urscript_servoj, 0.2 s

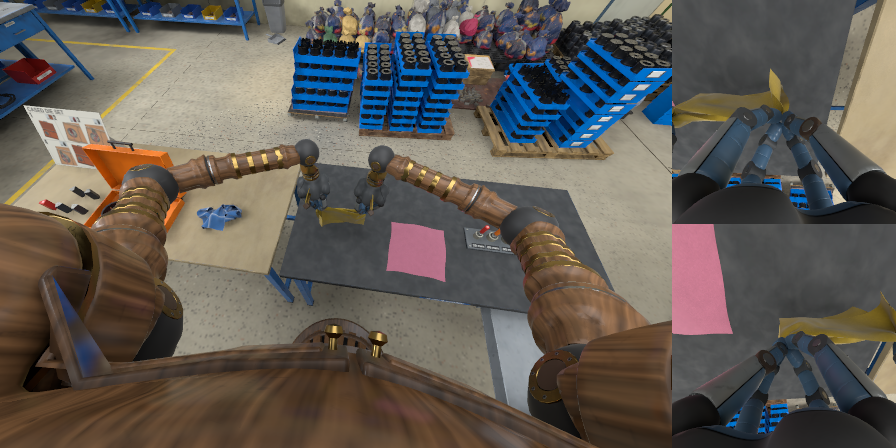R joints 32 60 -93 97 61 -87 20, 643 -35 964, 0 6 -100, 70 71 4, 0, tips 0 -4 181, 12 2 180, 2 16 177, -12 3 180. L joints 47 67 -102 102 66 -81 14, 639 170 962, 1 -5 -100, -71 70 -4, 2, tips 0 8 182, 16 -2 180, 1 -13 180, -9 -3 180. Torso joints 515. Base. Camera 107 11 1743, 50 7 -86, 15 -99 0
servoj([0.5604, 1.0522, -1.6318, 1.6847, 1.0667, -1.5206, 0.3448]) # right
rq_move(255) # right
set_thumb([0.000, -0.004, 0.181]) # right
set_index([0.012, 0.002, 0.180]) # right
set_middle([0.002, 0.016, 0.177]) # right
set_ring([-0.012, 0.003, 0.180]) # right
servoj([0.8253, 1.1749, -1.7878, 1.7844, 1.1522, -1.4081, 0.2453]) # left
rq_move(253) # left
set_thumb([0.000, 0.008, 0.182]) # left
set_index([0.016, -0.002, 0.180]) # left
set_middle([0.001, -0.013, 0.180]) # left
set_ring([-0.009, -0.003, 0.180]) # left
set_torso([0.515])
set_base([0.000, 0.000, 0.0000])

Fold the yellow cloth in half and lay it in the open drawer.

servoj([0.5978, 1.0090, -1.6783, 1.7389, 1.0175, -1.5171, 0.3871]) # right
set_thumb([0.000, 0.015, 0.171]) # right
set_index([-0.010, 0.000, 0.165]) # right
set_middle([0.000, 0.000, 0.167]) # right
set_ring([0.012, 0.000, 0.165]) # right
servoj([0.8654, 1.1424, -1.8384, 1.8346, 1.1019, -1.3967, 0.2673]) # left
rq_move(254) # left
set_thumb([0.000, -0.012, 0.170]) # left
set_index([-0.008, 0.000, 0.166]) # left
set_middle([0.000, 0.009, 0.165]) # left
set_ring([0.016, 0.000, 0.165]) # left
set_base([0.000, 0.000, 0.0001])
